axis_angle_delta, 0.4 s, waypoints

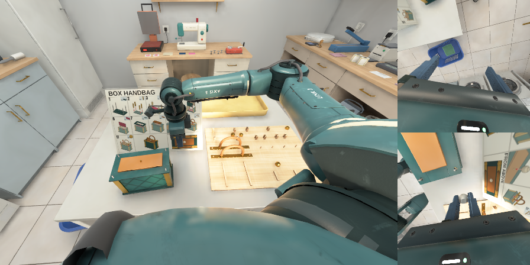R 443 -150 169, 0 -1 -100, 93 -37 0, 20. L 475 377 426, 0 0 -100, -61 79 0, 110. Base. Head -29 46. Camera 99 -39 582, 61 -34 -72, -49 -87 0

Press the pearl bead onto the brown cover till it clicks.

right position: 0.8 11.3 0.0; rotation: 0.17 -0.12 0.98 1.7; gripper: 0.0
left position: 0.0 0.0 0.0; rotation: -0.71 0.64 -0.28 0.1
head: 0.1 0.0
